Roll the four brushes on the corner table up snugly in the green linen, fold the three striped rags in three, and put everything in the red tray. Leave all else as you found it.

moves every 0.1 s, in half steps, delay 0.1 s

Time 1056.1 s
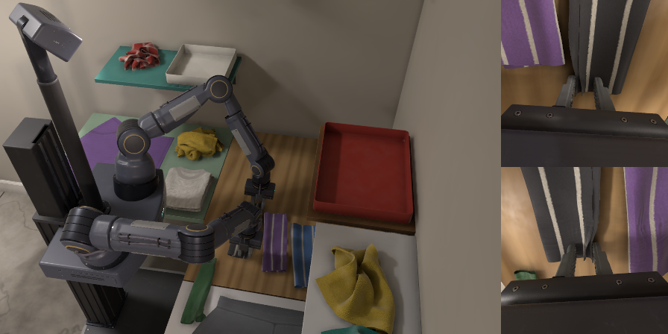C544 R482849495492600502597509479025e454750435 L494849552491600501402491517028e460731585

R495504499498500501496 L494502501
R493504500 L493502500501500502500
R493504500501498502497 L493502500
R493504500 L494502501501500502496
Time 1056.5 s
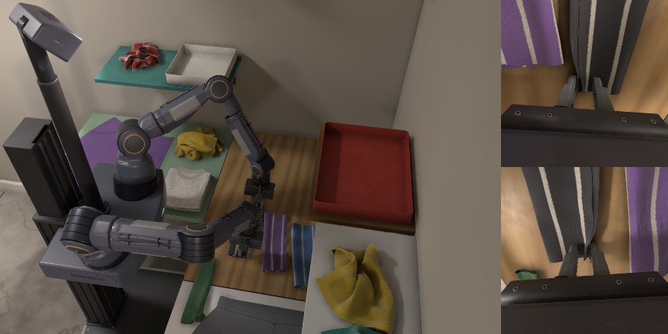C544 R482849495491600502597509479020e454750435 L493849552491600502402490517024e460731585

R493504500501500502497 L494502501
L494502501499500503496
R493504500
L496502500500500500496
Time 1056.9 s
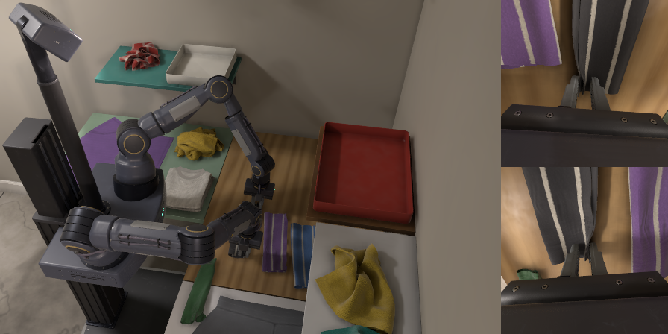C544 R481849495490599503597510479016e454750435 L493848552489599502402489517018e460731585

hold
hold
hold
R495502499498500501496 L495500499500500500496
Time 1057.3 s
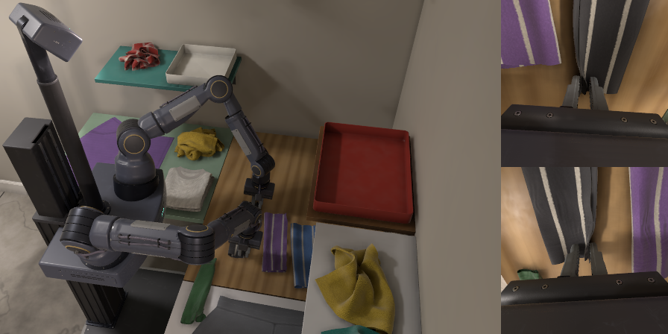C544 R481849495490599503597510479016e454750435 L493848552489599502402489517015e460731585

R495500499
L497500499500500500497
R497500499
R497502499501500502497 L497502499500500500497
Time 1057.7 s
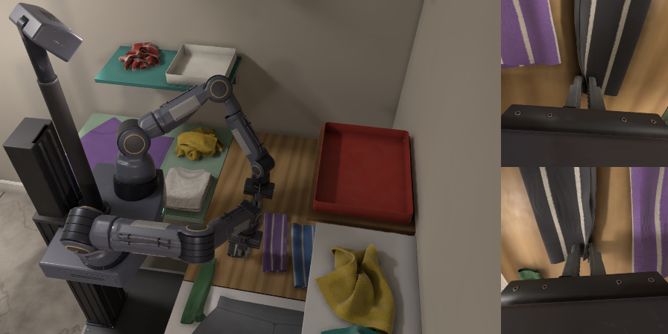C544 R481848495490599502597511479013e454750435 L493848552489599502402489517009e460731585

hold
R497502499500500500497
hold
R496504500
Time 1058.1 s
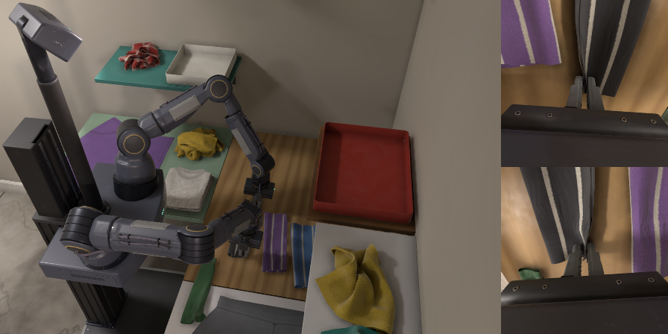C544 R481848495489599502597511479009e454750435 L493848552489599502402489517006e460731585

hold
R496504500500500500497
R496504500500500500506
R496506500500500500506
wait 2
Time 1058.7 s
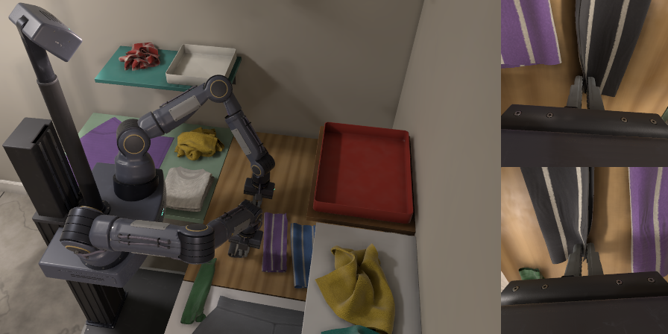C544 R481848495489599502597511479008e454750435 L493848552489599502402489517006e460731585

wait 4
R491496501501500497500 L491494501499502498500
R487488501500500496500 L487486501500504496500
R484480500499500494506 L483478503499504494500
R484474500499500494506 L483472503499502494497
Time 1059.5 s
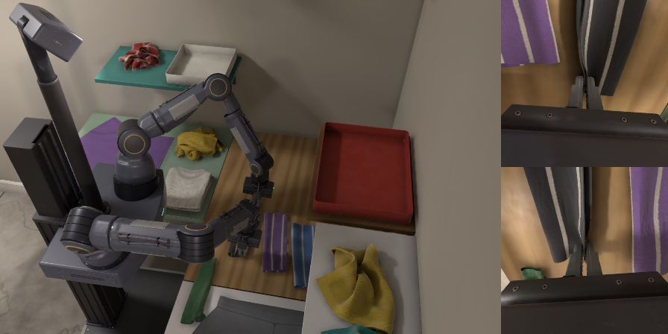C544 R480846496491600502597509479005e454748435 L492846552491600502402490518004e459729586

R485468502499500494506 L485468502500502496500
R488466503500500496500e495476496 L488466500500504496500
R489462502499500494500e493474492 L491462501499502494506
R488458500498500492500 L491458501498500492500
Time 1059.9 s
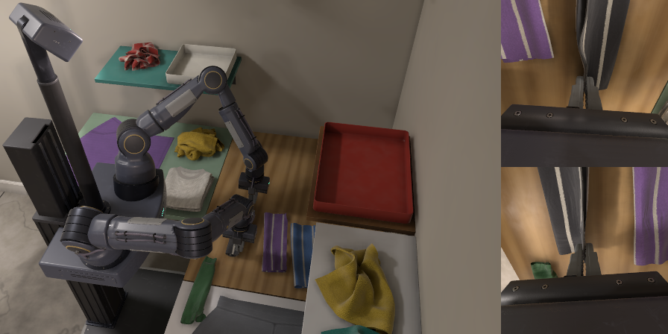C544 R477840496495600501598505479004e452742434 L489840553495600501402494520003e455722587

R491454501499500491500 L493454500498500489500
R493454500499500491500 L495452499498500489500
R493456500498500492500 L495454499499500491500
R494460501498500492500 L496462500498500492500
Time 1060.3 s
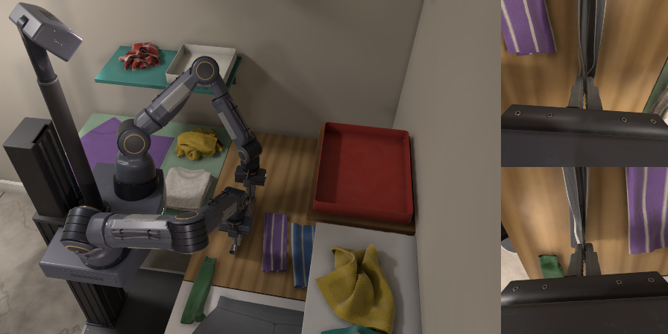C544 R476831496501600500598499479004e450734433 L488831553502600500402502520003e449713588

R496476500499500494500 L497478499
hold
hold
hold
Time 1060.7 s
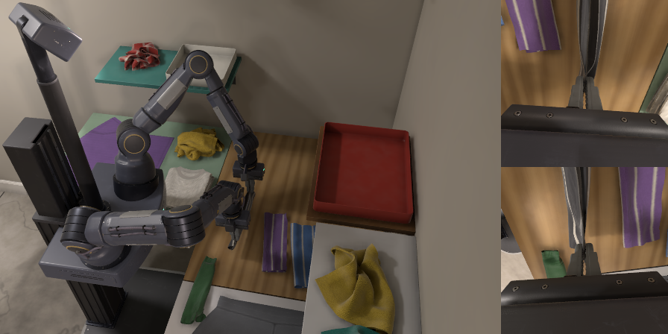C544 R475826497506600499598494479004e448729433 L487826553505600499402505520003e445709589

L497498499
hold
hold
hold
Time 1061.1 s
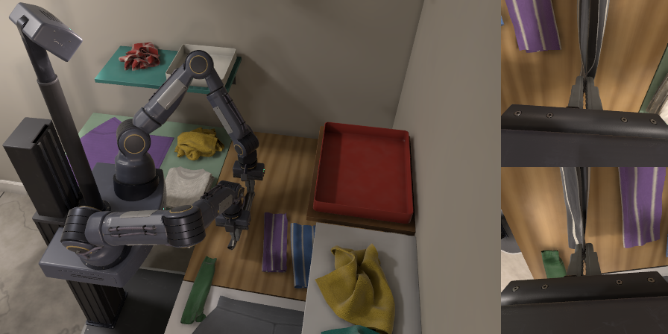C544 R475826497505600499598494479004e448729433 L487826553505600499402505520003e445709589

hold
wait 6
R499498498 L497496499
R499488498e502494496 L497486499e502492503
R497472499e502480496 L497472499e502478503
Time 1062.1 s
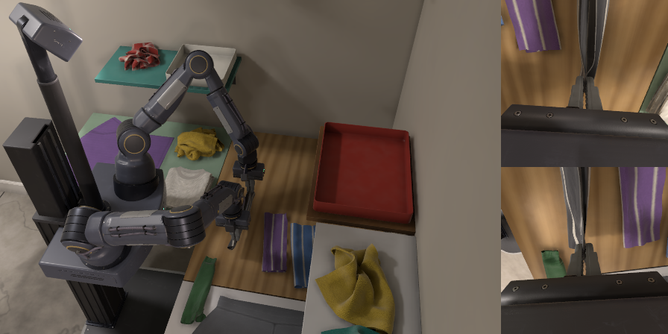C544 R475826496505600499598495479004e448729433 L487826553505600499402505520003e445709589

R497462499e502466499 L499464498e503466501
R497466499e501468502 L499466498e504468500
R499478498e501480502 L499478498e503480501
L497492499
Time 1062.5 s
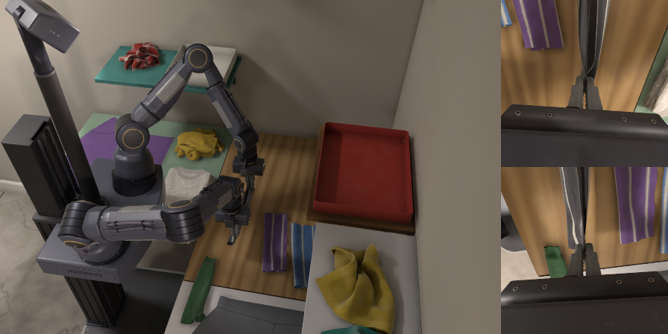C544 R475819497505600499598494479004e449723433 L487819553505600499402505520003e445703589

hold
hold
hold
hold
hold
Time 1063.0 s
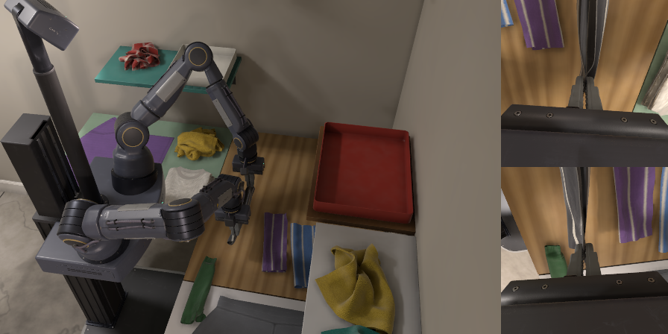C544 R475819496505600499598494479004e449722433 L487819553505600499402505520003e445702589

hold
B502499500
B504499500
B507498500
B508498500
B509498500
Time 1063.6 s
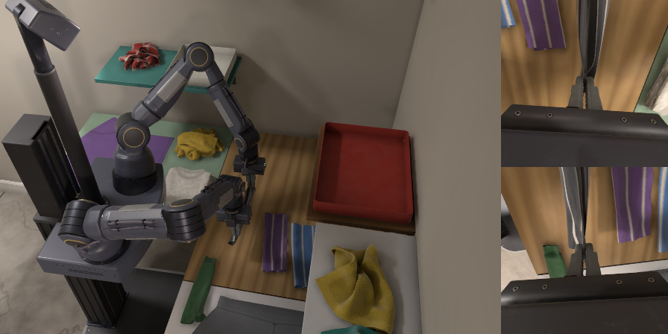C544 R477819496505600499598494479004e450722432 L489818552505600499402505520003e447702589

B509498500
B510497500
B509497500
B508498500
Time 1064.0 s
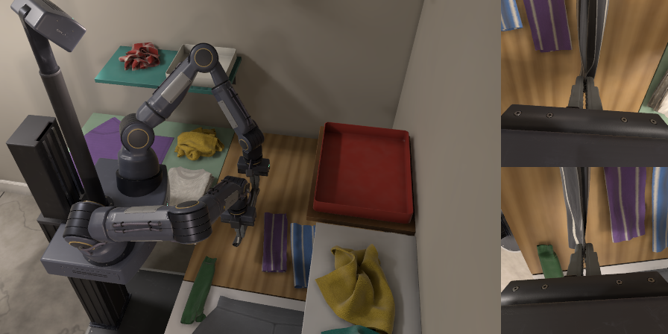C544 R480819494505600499598494479004e454722430 L492819551505600499402505520003e450702587

B506499500
B505499500
hold
hold
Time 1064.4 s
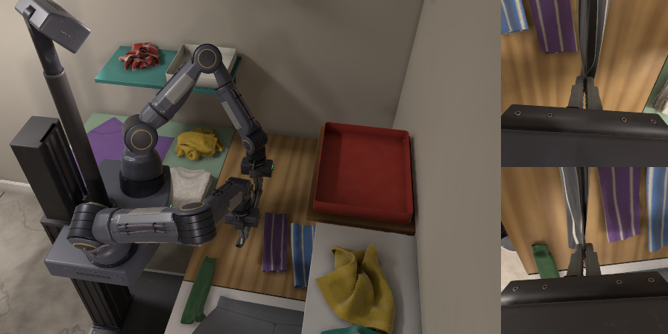C544 R483819493505600499598494479004e456722429 L495818550505600499402505520003e453702586

hold
hold
hold
hold
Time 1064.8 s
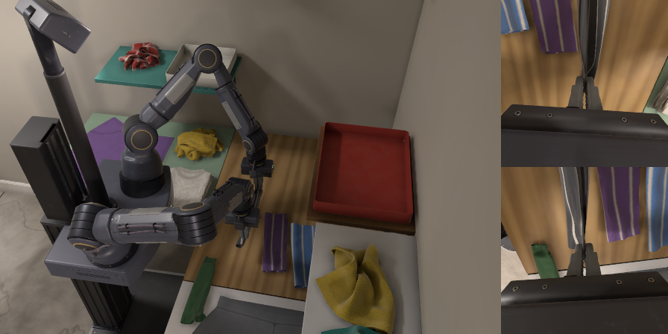C544 R483819493505600499598494479004e457722429 L495818550505600499402505520003e453702586

hold
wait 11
R502474499501500497500 L502474499501500497500
R505448497499500494500 L505448497499500494500
R507432496499500494500 L509432495499500494500
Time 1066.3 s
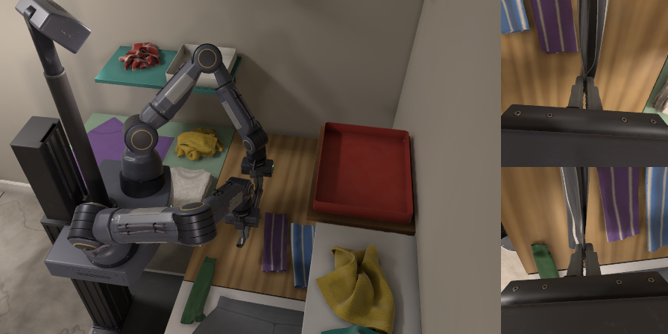C544 R484817493506600499598494479004e456721429 L496817550505600499402506520003e452701586

R510424497499500494500 L510424497499500494500
R513420494499500494500e478462490 L511418495499500494500
R513414494499500494500e478464490 L511414495498500492500
R513412494499500494500e476464491 L514412496500500493500
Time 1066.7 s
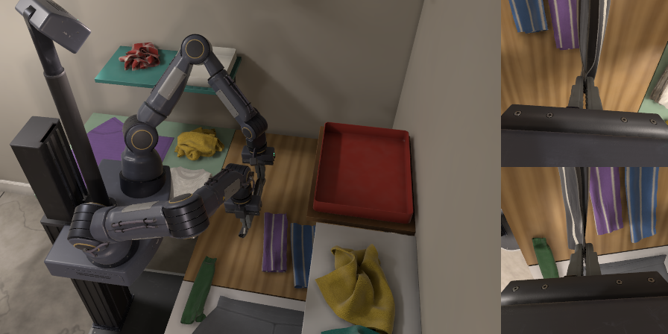C544 R486801492511599498597489479004e451711427 L498801549510599498403510520003e444692586

R513410494499500494500e475462497 L516412495500500493500
R515412493499500494500e476466498 L515414493499500494500
R515416493498500492500e478470499 L516416495498500492500
R517420494497500490500 L517418494498500489500
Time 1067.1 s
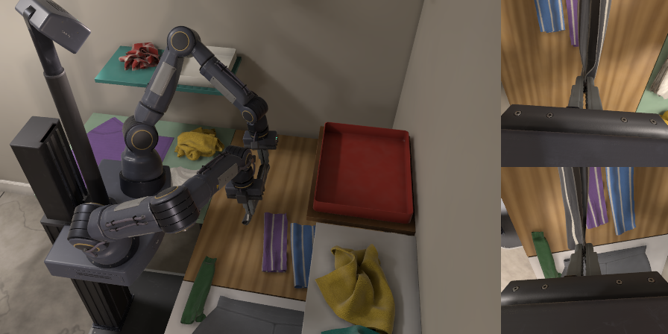C544 R489783491515599497597485479004e446703426 L501783548515599497403516520003e434686586

R519420493497500488500 L517420494497500488500
R521418492496500486500 L521418492496500486500
R521418492496500486500 L522418494498500485500
R524418493496500486500 L524416493498500485500
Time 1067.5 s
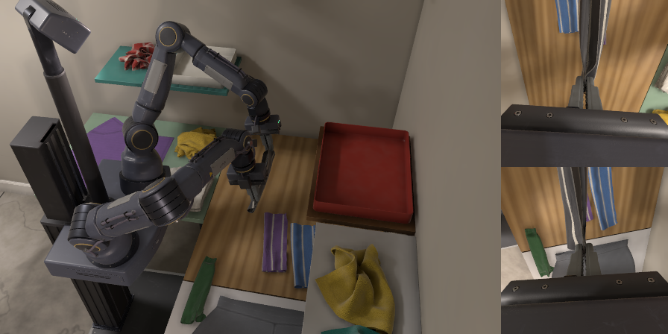C544 R494766490523597495595476480004e441697426 L506766547523597495405524520003e427681585

R525420492498500485500e484482505 L525418492498500485500
R525424492498500485500e489486505 L525424492497500488500
R529424490496500486500 L529424490496500486500
R530432491496500486500 L530432491498500485500
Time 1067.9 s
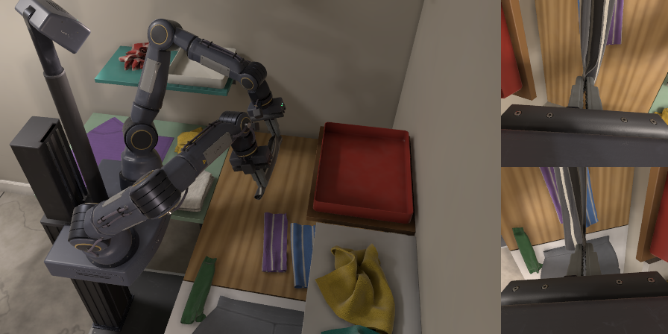C544 R499749489533594493592466481004e437692427 L511748545533594493408534519003e422678583

R532436490498500485500 L532436490498500485500
R533440489498500485500 L533442489498500485500
R535444488495500484500 L535444488498500485500
R537444487495500484500 L539444488497500483500
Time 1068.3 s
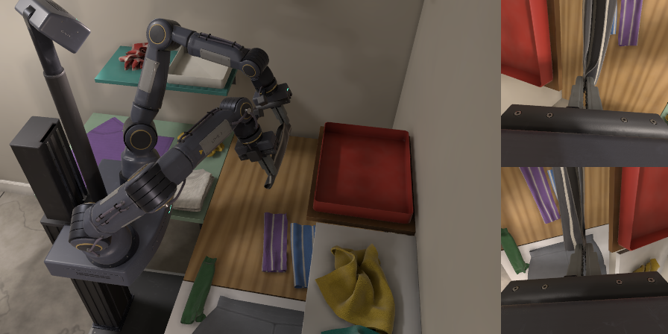C544 R507735487542590491588457481004e434689430 L518735544543590491412544519003e422677582

R541446487497500483500 L540446490495500484500
R544452487498500485500 L544450487495500484500
R546458486497500483500 L546456486498500485500
R547470485497500483500e512510509 L547470485498500485500
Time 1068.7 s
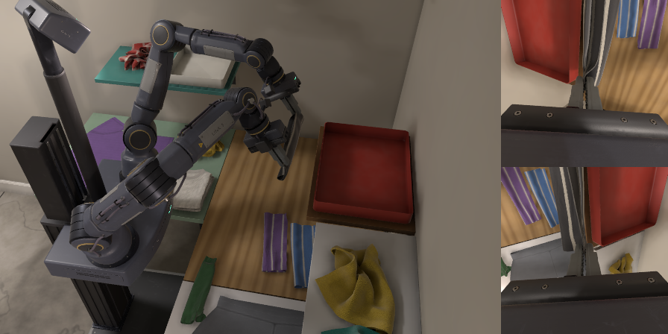C544 R516724485552585489583447483004e434688433 L528724541552584488417554517003e426678581

R548478487498500485500e517514508 L547480485498500485500
R551490488498500489500e522518513 L551490488498500489500
R553496487 L554496488499500494500
R559502485498500497500 L557502486500500496500
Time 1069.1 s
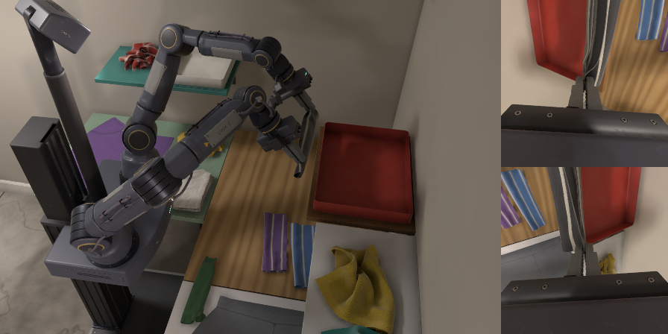C544 R527719482560579488577439484004e437690435 L538719539560579487423561516003e433681579

R561502484 L561500484500500496500
R559502485500500496500 L561500484e562536479
R557502486 L557502486500500496500e560536475
R550502486 L551502488e549532473
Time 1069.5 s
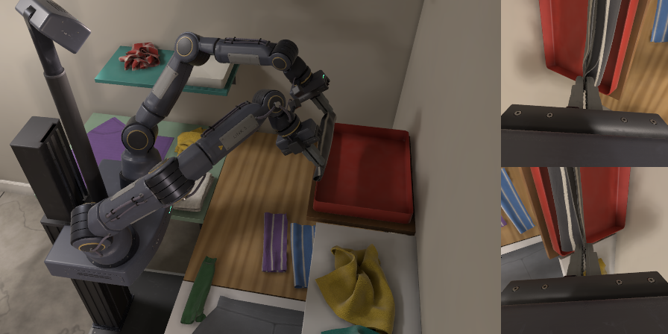C544 R540720479561578487576437484004e444696441 L552720536561578487424563516003e445688575

R542500488500500496500 L542500488e542530472
R524498493 L522498494
hold
hold
